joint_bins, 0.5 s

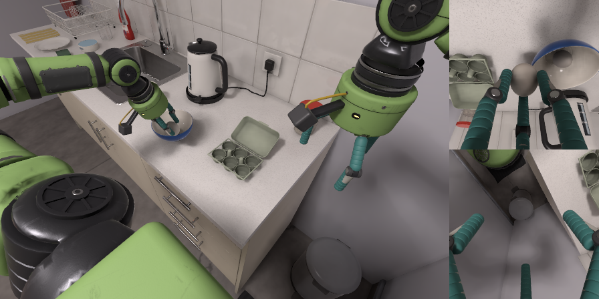R joints 112 2 -86 84 -69 96 -96, 406 76 296, 0 0 -100, 0 100 0, 102. L joints 62 110 -73 114 93 -58 35, 359 510 142, 35 0 -94, -46 87 -17, 38. Torso joints 822. Camera 107 53 580, 49 45 -74, 68 -74 0

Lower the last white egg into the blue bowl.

128 128 128 129 128 128 129 255 128 90 121 54 153 137 28 88 128
